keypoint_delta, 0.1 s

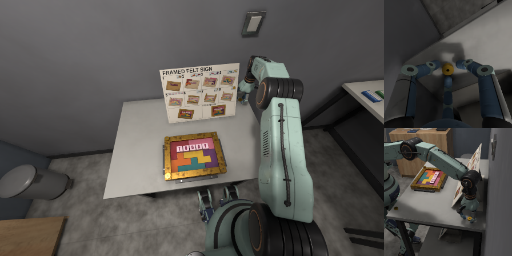R 335 637 634, 0 100 1, -79 1 -61, 37, tips 0 -26 147, 23 13 146, -23 13 146. Base. Camera 656, 0 85 53, 100 0 0

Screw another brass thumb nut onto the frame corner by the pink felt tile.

R500502500504500503496500497i500500500m500500500 B500500500
